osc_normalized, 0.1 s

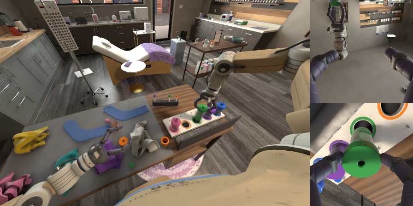R 375 -474 1013, 5 -7 -100, 71 70 -2, 50, tips 0 -33 145, 0 33 146. L 344 8 1082, 36 -93 0, 93 36 1, 69, tips 0 43 146, 0 -43 146. Base. Head -22 46. Camera 90 -32 1507, 64 -26 -72, -38 -93 0

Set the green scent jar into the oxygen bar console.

[-0.019, 0.024, -0.045, 0.000, 0.000, 0.000, 0.45, 0.000, 0.000, 0.000, 0.000, 0.000, 0.000, 0.000, 0.000, 0.000, 0.000, 0.000, 0.000, -0.10, 0.000, 0.000, 0.000, 0.000, 0.000, 0.000, 0.000, 0.000, 0.000, 0.000, 0.000]
